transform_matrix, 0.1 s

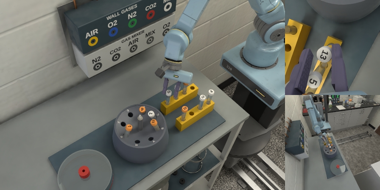R 579 -21 123, 45 31 -84, 57 -82 0, 30. Base. Camera 1033 479 966, -35 -50 -79, -82 58 -1
matrix: 0.687 0.569 0.453 0.579 0.476 -0.822 0.312 -0.021 0.550 0.001 -0.835 0.123; gripper: 0.030
base: 0.000 0.000 0.000

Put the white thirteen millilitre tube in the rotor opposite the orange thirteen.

matrix: 0.687 0.569 0.453 0.579 0.475 -0.823 0.312 -0.021 0.550 0.001 -0.835 0.124; gripper: 0.000
